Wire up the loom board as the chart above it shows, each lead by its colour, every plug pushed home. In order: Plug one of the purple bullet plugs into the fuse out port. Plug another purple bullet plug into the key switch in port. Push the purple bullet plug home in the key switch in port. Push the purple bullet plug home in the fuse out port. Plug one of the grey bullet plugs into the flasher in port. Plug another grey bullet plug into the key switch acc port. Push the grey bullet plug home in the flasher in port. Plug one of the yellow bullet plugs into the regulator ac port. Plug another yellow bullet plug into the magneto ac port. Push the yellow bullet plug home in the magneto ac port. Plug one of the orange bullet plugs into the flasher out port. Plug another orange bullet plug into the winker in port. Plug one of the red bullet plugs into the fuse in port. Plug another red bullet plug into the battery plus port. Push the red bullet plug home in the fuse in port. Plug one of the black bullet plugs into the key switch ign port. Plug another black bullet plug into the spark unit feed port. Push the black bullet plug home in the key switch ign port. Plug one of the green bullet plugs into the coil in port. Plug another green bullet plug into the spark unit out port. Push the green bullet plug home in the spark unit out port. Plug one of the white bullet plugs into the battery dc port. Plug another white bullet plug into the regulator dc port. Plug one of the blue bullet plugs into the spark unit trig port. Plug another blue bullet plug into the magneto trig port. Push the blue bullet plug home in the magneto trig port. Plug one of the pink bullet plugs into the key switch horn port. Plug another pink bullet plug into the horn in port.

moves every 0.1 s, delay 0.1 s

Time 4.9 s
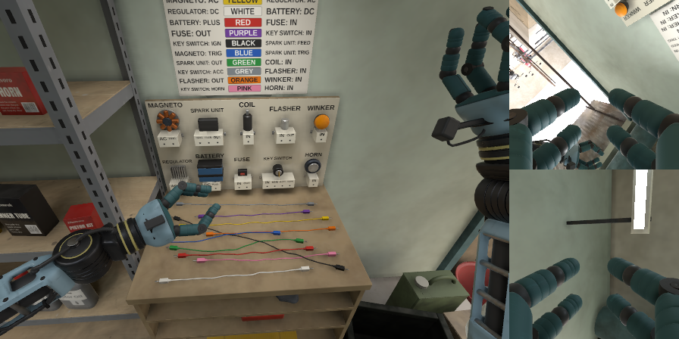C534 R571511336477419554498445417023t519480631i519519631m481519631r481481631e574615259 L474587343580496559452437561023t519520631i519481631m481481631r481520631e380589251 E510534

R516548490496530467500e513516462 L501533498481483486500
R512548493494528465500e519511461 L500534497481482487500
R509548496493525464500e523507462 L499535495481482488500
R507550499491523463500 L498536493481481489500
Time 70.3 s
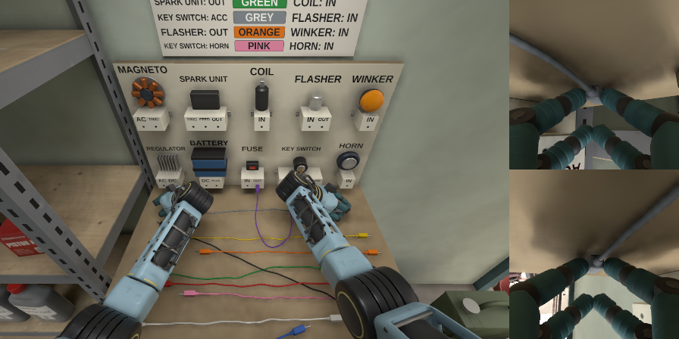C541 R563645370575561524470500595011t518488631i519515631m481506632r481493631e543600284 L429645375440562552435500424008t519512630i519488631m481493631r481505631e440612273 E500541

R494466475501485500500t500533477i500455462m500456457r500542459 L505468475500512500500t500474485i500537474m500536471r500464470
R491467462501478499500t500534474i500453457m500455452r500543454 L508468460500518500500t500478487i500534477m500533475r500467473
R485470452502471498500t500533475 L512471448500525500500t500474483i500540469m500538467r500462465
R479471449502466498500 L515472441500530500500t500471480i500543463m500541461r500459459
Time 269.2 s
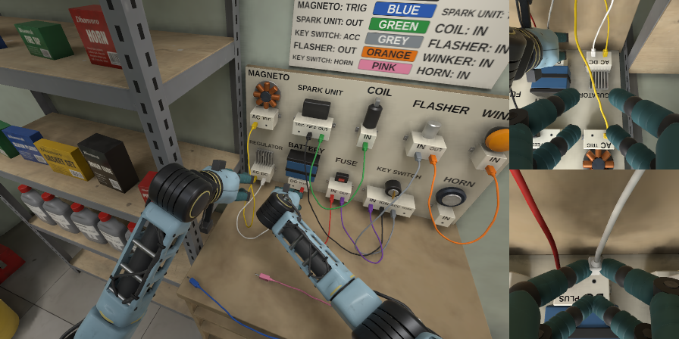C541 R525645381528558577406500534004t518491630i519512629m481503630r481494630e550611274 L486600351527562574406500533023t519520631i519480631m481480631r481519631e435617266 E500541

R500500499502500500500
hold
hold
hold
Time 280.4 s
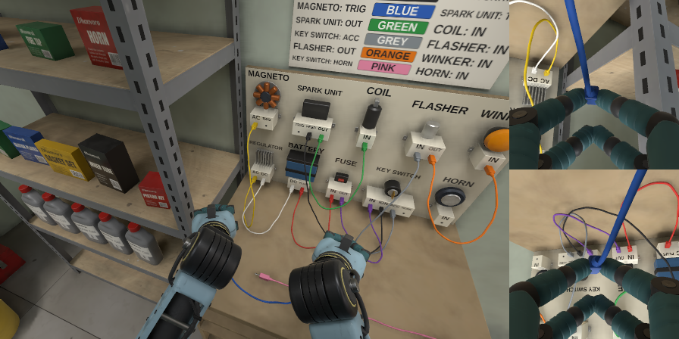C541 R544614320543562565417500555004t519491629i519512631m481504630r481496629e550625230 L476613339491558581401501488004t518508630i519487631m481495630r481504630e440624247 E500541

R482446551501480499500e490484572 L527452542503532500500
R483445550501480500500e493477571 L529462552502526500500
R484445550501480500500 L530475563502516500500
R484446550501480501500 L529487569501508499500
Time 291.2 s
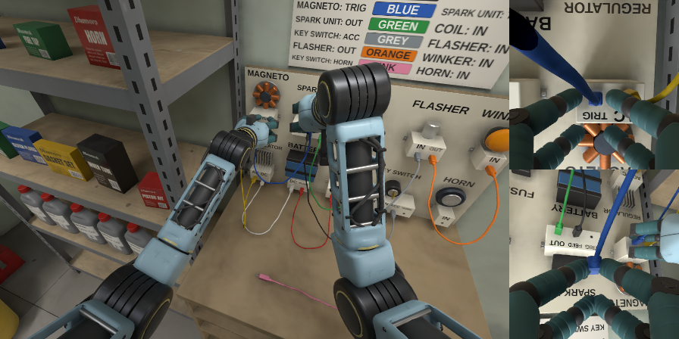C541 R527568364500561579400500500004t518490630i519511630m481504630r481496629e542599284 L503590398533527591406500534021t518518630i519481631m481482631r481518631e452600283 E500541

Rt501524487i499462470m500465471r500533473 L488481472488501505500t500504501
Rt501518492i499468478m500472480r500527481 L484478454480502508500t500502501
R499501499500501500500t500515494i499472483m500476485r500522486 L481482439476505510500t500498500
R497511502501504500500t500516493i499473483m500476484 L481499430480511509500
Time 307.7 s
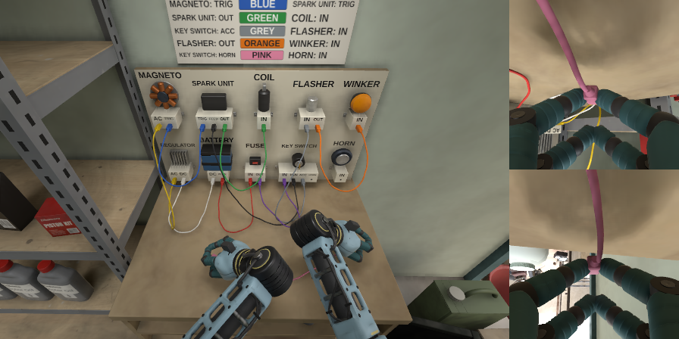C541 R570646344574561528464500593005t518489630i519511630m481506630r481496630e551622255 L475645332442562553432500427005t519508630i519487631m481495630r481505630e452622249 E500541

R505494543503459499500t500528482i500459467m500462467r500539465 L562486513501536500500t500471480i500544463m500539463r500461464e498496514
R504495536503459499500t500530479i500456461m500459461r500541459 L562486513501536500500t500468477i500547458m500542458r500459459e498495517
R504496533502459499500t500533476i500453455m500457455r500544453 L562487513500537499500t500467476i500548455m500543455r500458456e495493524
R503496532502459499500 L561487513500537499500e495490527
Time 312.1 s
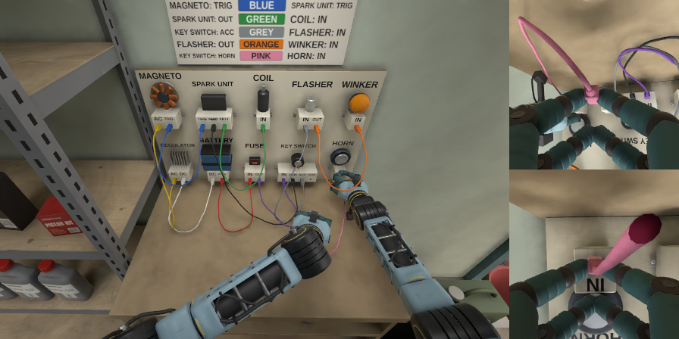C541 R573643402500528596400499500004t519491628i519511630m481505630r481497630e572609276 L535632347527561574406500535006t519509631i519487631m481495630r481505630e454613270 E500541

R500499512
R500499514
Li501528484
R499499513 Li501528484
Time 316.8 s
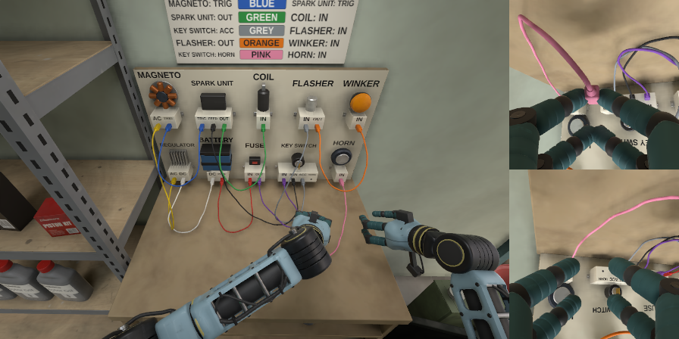C541 R574632346473561574406500466023t519480631i519520632m481520631r481480631e586620231 L535632346527562574406500535006t519509631i519487630m481495630r481505630e454613268 E500541

Li502528484
R497499499 L497499499i502528484 B500500499
R495499500500499500500 L495499499i502528484 B501499497
R492499501 L492500499500499500500i502528484 B501498494
R489500502500498500500 L489500500500498500500i503528484 B502498492
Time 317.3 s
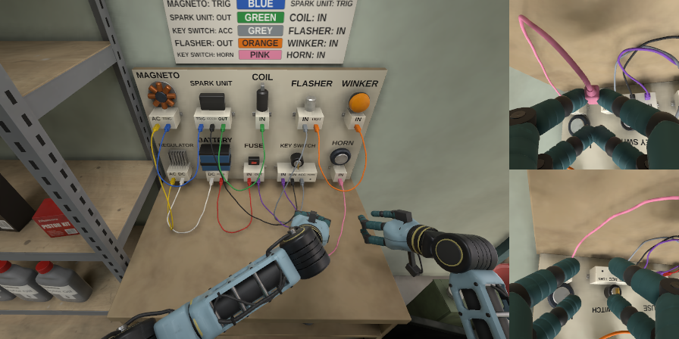C541 R573632346473561574406500466023t519480631i519520632m481520631r481480631e586620231 L534632346527561574406500535006t519509631i519487630m481495630r481505630e454613268 E500541

R486500503500498500500 L486500500500497500500i503528484 B502497490
R482499503500497500500 L482499499500497500500i503528484 B503497488
R479499504500496500500e493502509 L479499499500497500500i503528484 B503496486
R476499504500496500500 L476499499500496500500i503528484 B503496484
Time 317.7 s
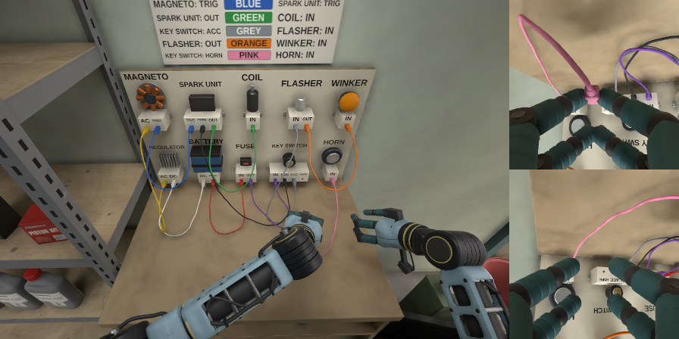C541 R568632347471561573407500463023t519480631i519520632m481520631r481480631e585620233 L529632346525562575405500532006t519509631i519487630m481495630r481505630e450614267 E500541

R473499504500495500500 L473500499500495500500i503528484 B504495482
R471499504500495500500 L472500498500495500500i503528484 B504494481
R470499505500495500500 L470500498500495500500i503528484 B504494479
R468499504500495500500 L468499497500495500500i503528484 B505494478
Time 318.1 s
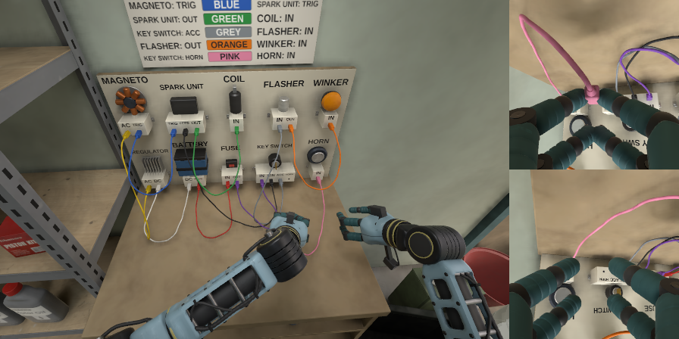C541 R559633349467562571409500458023t519480631i519520632m481520631r481480631e582621236 L520633346521562576404500526006t519509631i519487630m481495630r481505630e445616265 E500541

R466498504500494500500e488503512 L467499496500494500500i503528484 B505494477
R464499504500494500500 L466499496500494500500t499481490i503530482m500526482r500475483 B505493477
R464499503500494500500 L465500495500494500500t499478488i502535477m500531477r500470478 B505493477
R464499502500494500500 L465500494500494500500i502535477 B505493476
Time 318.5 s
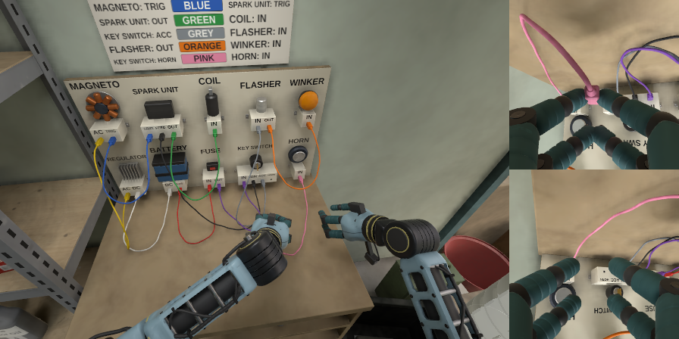C541 R547633351462562569412500452023t519480631i519520632m481520631r481480631e578622240 L508632345516562577402500520005t518509631i519488630m481495630r481505630e438618262 E500541

R464499502501494500500 L466500494500494500500i502535477 B505494476
R464499501501494500500 L466499494500493500500t501475485i502539472m500535472r500466473 B505494477
R465499500500494500500e487502510 L466499493501494500500t501479488i502533478m500530478r500471479 B505494477
R466499499500494500500e486502510 L468500493501494500500t501482490i502530482m500526482r500475483 B505494478
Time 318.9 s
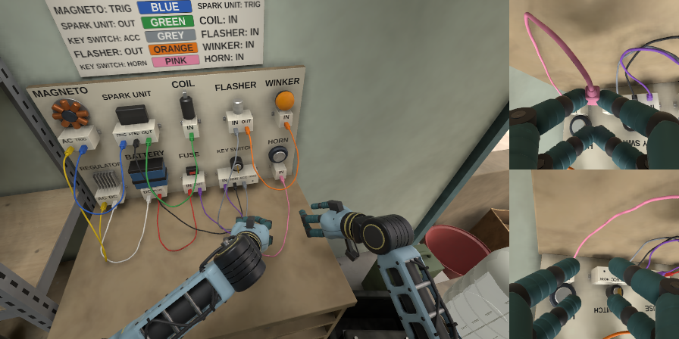C541 R534633352457561566416500446023t519480631i519520632m481520631r481480631e575622244 L496632343510562578401501513005t518509631i519488630m481495630r481505630e430620258 E500541

R468499499500494500500e486502509 L470500492500494501500i502530482 B504494479
R470499499500495500500 L472500493500495501500t500483492i502527485m500524485r500477486 B504494480
R472499498500495500500 L474499492500495501500i502527485 B504495482
R474499498500496500500 L476499493500496500500i502527485 B504495484
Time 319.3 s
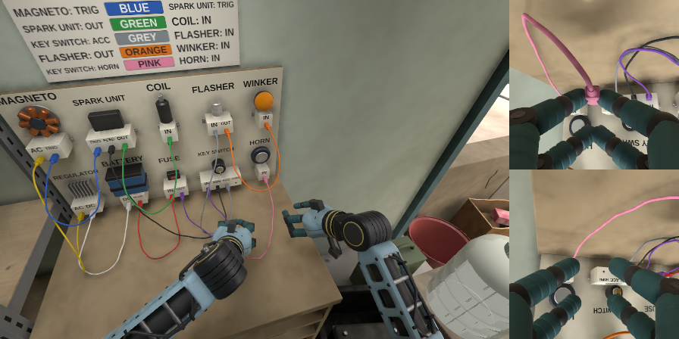C541 R523632351453562563420500441023t519480631i519520632m481520631r481480631e570623247 L486632340505562579400500507006t518510631i519488630m481495630r481505630e424620254 E500541

R476500498500496500500 L478500493500496500500i502527485 B503496485
R480500498500497500500 L481500494500496500500i502527484r500477485 B502496487
R483499497500497500500 L484499494i502527484 B502497489
R486498497 L487499495500497500500i502527485 B502498491
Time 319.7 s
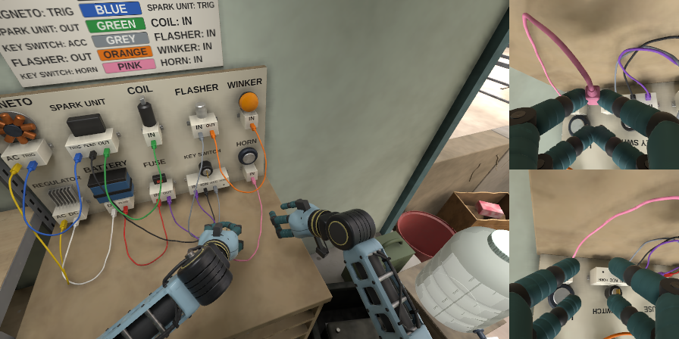C541 R515633351451562561422500437023t519480631i519520632m481520631r481480631e568623249 L478632338501562579400500502006t518510631i519488630m481495630r481505630e419620251 E500541

R490499498500498500500 L491499496i502527485 B502499494
R493500499 L493500498i502527485 B501499496
Li502527485
Li502527485
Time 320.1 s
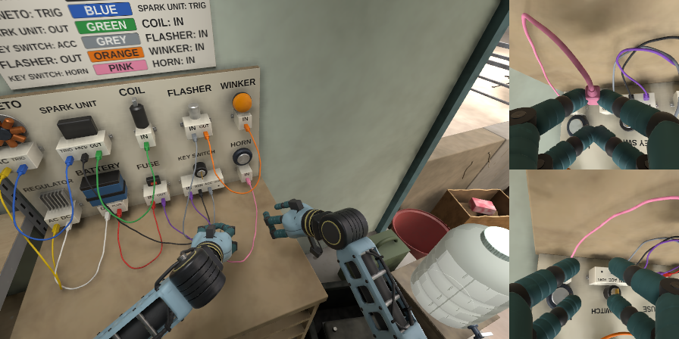C541 R512633351449562560424500435023t519480631i519520632m481520631r481480631e567623250 L475632337500562579400500500006t518510631i519488630m481495630r481505630e417620249 E500541

Li502527485
Li502527485
Li502527485
Li502527485
Li502527485
Li502527485
Li502527485
Li502527485
Li502527485
Li502527485
Li502527485
R503499500 L505505500501496500500i502527485
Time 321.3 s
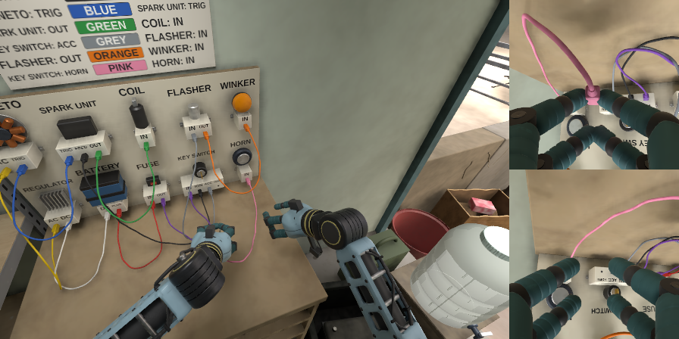C541 R512632351449562560424500435023t519480631i519520632m481520631r481480631e567623250 L475632337500562579400500500006t518510631i519488630m481495630r481505630e417620249 E500541

R508499501 L514515502502489500500i502527485
R513499502 L522526511504481501500i501527485
R515499502500501500500 L528535525505474501500t501481490i501529482m500526482r500475483
R513500502 L520532543505475501500t501477487i501534477m500531477r500470478
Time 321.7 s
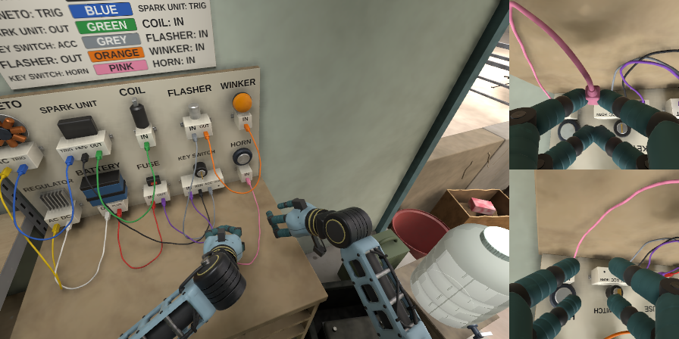C541 R515632351449562560424500435023t519480631i519520632m481520631r481480631e568623251 L480639340487559579401500485006t518510631i519488630m481495630r481505630e425622250 E500541

L503521560504484501500t500474485i501538473m500535472r500466473
L484509573502493500500t500471481i501541467m500538466r500463467
R499499499 L473502579t500468478i501544461m500541460r500460462
L472498572t501466474i501547455m500543454r500458456
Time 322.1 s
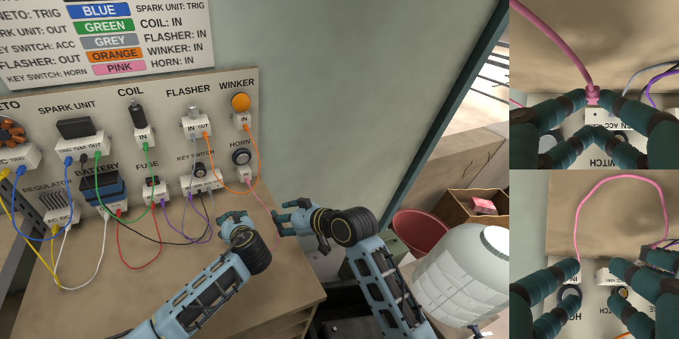C541 R517633352450562560423500436023t519480631i519520632m481520631r481480631e569622250 L479646361471556578406499466005t518509630i519488630m481495630r481505629e441619261 E500541

L477497557t500466475i501547455
L485497538i501547455
L492498519i501547455
hold
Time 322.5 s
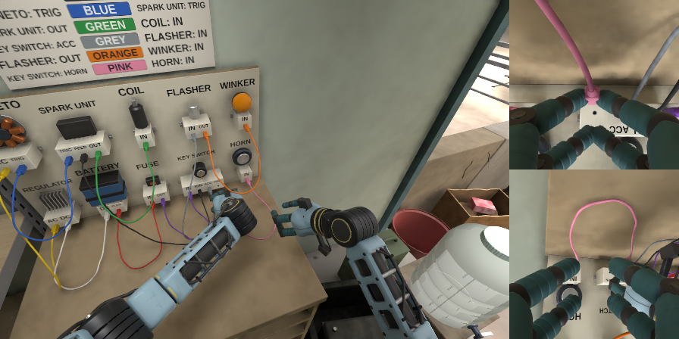C541 R517632352450562560423500436023t519480631i519520632m481520631r481480631e569622250 L472646380471556578406500466004t518509630i519488630m481496630r481504629e444611274 E500541

L498499500500500500500t501468478i501545459m500542458r500459460
Lt501473483i501541468m500537468r500464469
Lt501478488i501535476m500532476r500470477
L497498503504501501500t500483492i501528484m500525484r500476485
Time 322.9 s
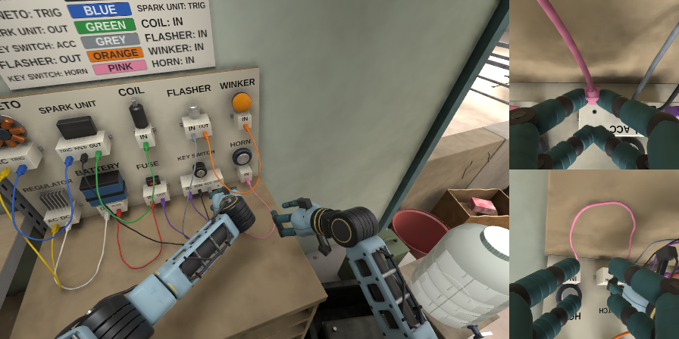C541 R517632352450562560423500436023t519480631i519520632m481520631r481480631e570622250 L472646381472556578406500466005t518509630i519488630m481495630r481504629e444610275 E500541

L494496509509504504500t500484492i501527485m500524485r500478486
L491496513511505505500i501527485
L492497514508504504500
L494498512
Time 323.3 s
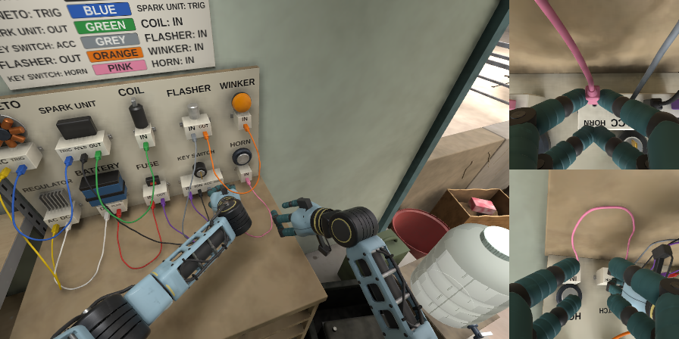C541 R517632352450562560423500436023t519480631i519520632m481520631r481480631e570622250 L470645385473547584405499469006t518510631i519488630m481495630r481505630e443610275 E500541

L496498509t500482491i500526486
L497499506
L497499506
L497498506502500500500
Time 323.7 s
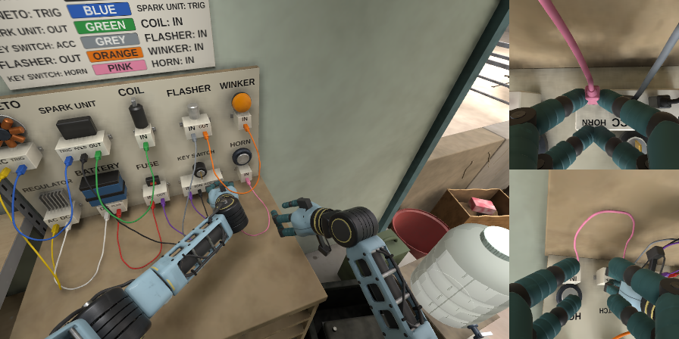C541 R517632352450562560423500436023t519480631i519520632m481520631r481480631e569622250 L469645388473546585404498470006t518509631i519488630m481495630r481505630e443608277 E500541

L497497505506499501500
L497497504507499502500
Lt501479488i500532481m500529480r500472481
Lt501475485i500536476m500533474r500468476
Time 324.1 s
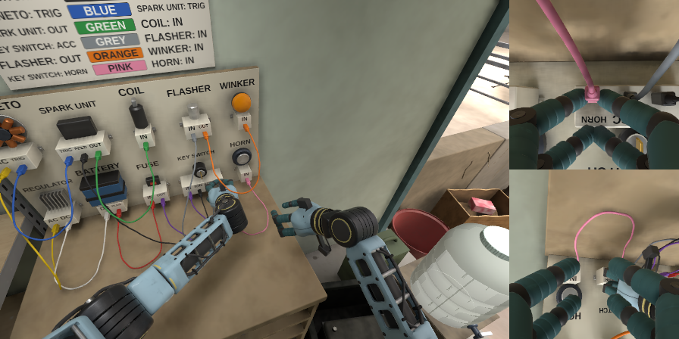C541 R517632352450562560423500436023t519480631i519520632m481520631r481480631e569622250 L468644390472541587405499470005t518509630i519488630m481495630r481505630e443607279 E500541

Lt500472482i500540470m500537469r500464470
Lt500470479i500543465m500540463r500461465
Lt500467476i500546459m500542457r500459459
Lt500466474i500547456m500543454r500458456
L497499502504499501500
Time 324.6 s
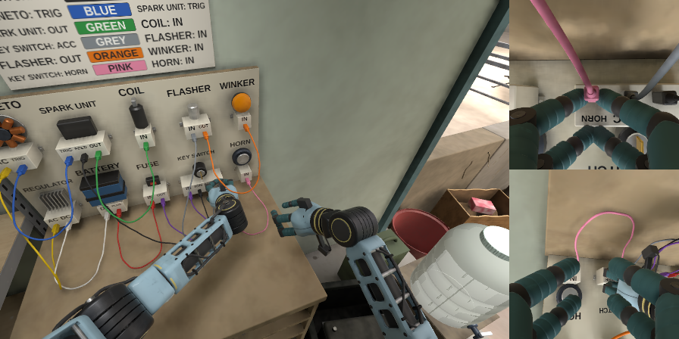C541 R517632352450562560423500436023t519480631i519520632m481520631r481480631e569622251 L468644391472540587405499470004t519508630i519488630m481495630r481504629e444607279 E500541

L496498503509497502500
L495498504512497503500
L494497506511497503500
L493498507508498502500
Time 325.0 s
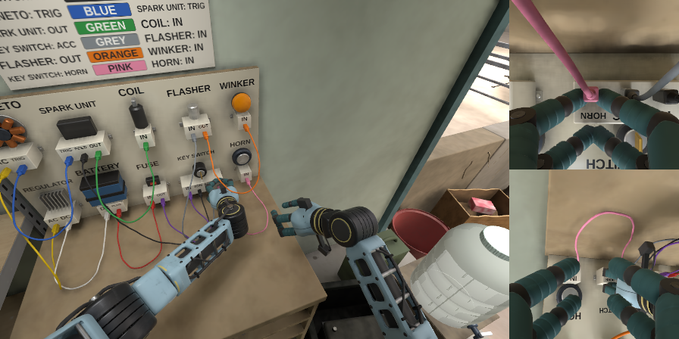C541 R517632352450562560423500436023t519480631i519520632m481520631r481480631e569622251 L468643391469531590405500467004t519508629i519487630m481495630r481504629e445607279 E500541

L492499509
L492500509
L491500511
R498500501500500500500 L491500512
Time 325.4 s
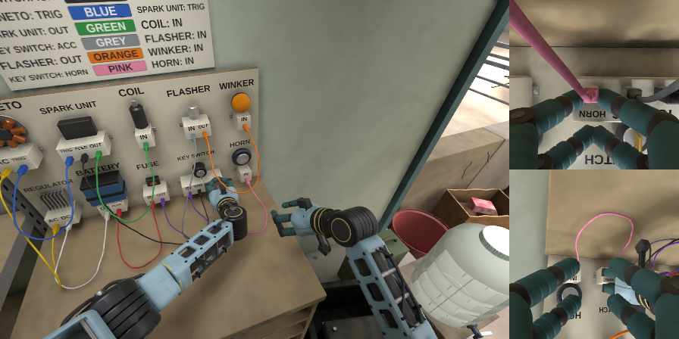C541 R517632353450562561423500436023t519480631i519520632m481520631r481480631e569622252 L467643393468527591406500466004t519507629i519487631m481495630r481504629e446606281 E500541

Lt499468476
L491500511
hold
hold
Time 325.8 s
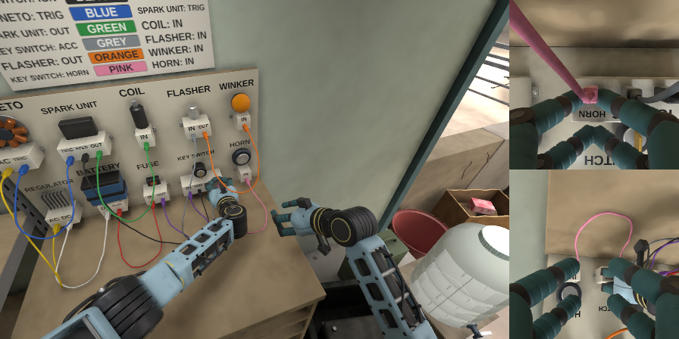C541 R516632353450561561423500436023t519480631i519520632m481520631r481480631e568622252 L466643394467528590406500466004t519507628i519487631m481495630r481504629e447605283 E500541

R498502503 L493500508t499469477m500543455r500458457
L495500505501500500500t499476484i500541468m500536468r500465470
L497500503t499494497i500519490m500512491r500488492
L498499501t499509502i500497500m500489500r500511501
L499499500501500501500t500512503i500493501m500486501r500515502
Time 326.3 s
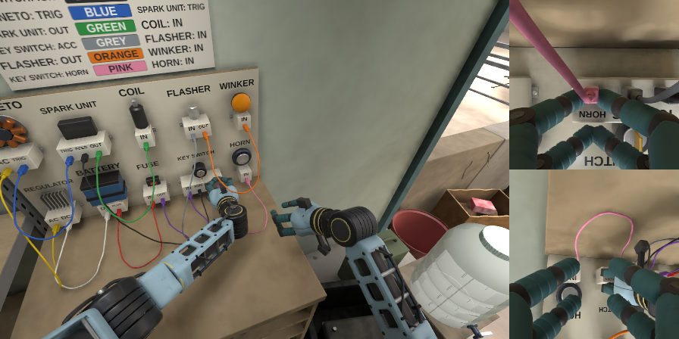C541 R517632352450562561423500436023t519480631i519520632m481520631r481480631e569622251 L467643393467529590406500466005t519508629i519487630m481495630r481505629e447605281 E500541

L499499497500500500500t500513503i500492501m500487502
L502498486495501498500t500513503
L505497473489501496500t500511502i500498500
L512496455482502494500t500509501
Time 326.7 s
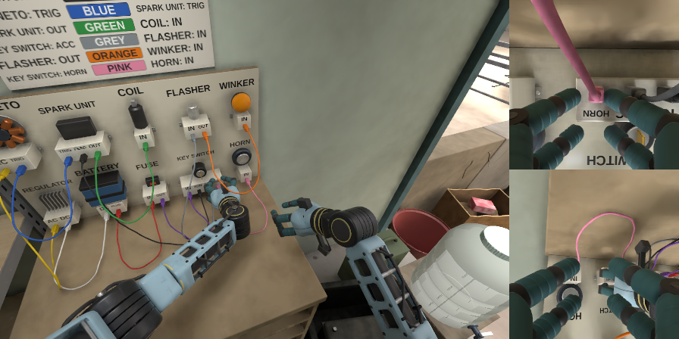C541 R517633352450562560423500436023t519480631i519520632m481520631r481480631e569622250 L468643391467531589406500465020t519517631i519480631m481482631r481518631e446606279 E500541

L518496442478503493500e484522473
L523497434480507494500t500499500
L524499431486511497500t500495500
L524500429492513498500
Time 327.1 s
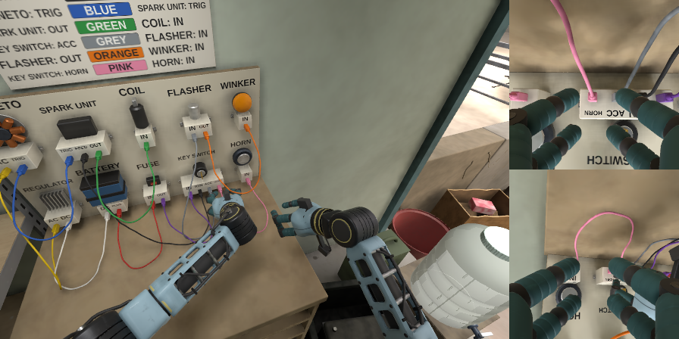C541 R517632352450562560423500436023t519480631i519520632m481520631r481480631e570622250 L474642373474552581405500469029t519525632i519480631m481481631r481519631e441615269 E500541

L522498429495514499500t500496499
L513489433496516499500
L501479440496517500500
L489473457497514500500
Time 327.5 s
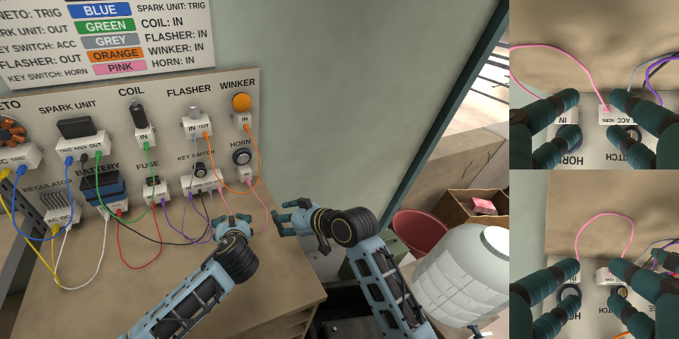C541 R517632352450562560423500436023t519480631i519520632m481520631r481480631e569622250 L482641349489559580401500486023t519520631i519480631m481481631r481519631e432621255 E500541

L484474475498510500500
L487482490
hold
L498497498
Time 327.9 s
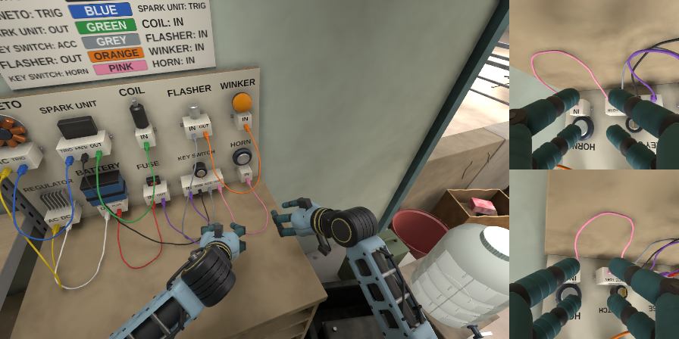C541 R517632352450562560423500436023t519480631i519520632m481520631r481480631e570622250 L479633338500562579400500500023t519519631i519480631m481481631r481519631e422621249 E500541

hold
hold
hold
hold
